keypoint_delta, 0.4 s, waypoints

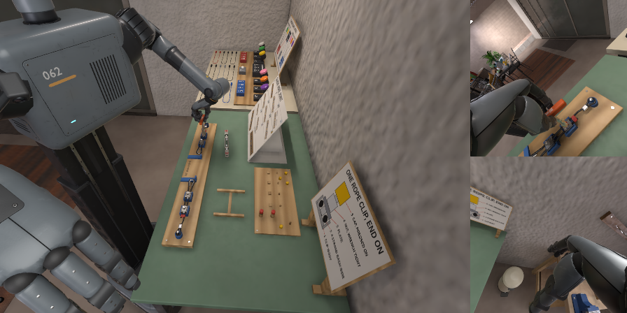R -164 262 106, 0 100 0, 88 0 -47, 96, tips 17 -13 122, 29 106 123, 6 107 125, -18 107 121. L -156 662 987, 0 100 -1, 97 0 -24, 8, tips 17 -35 123, 25 -61 125, 6 -59 124, -13 -42 57. Base. Camera 794, 1 68 73, 100 -2 0

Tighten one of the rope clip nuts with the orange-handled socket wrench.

R500500500 L500501500506500504495500497t500501500i500499500m500499500r500501501 B500500500
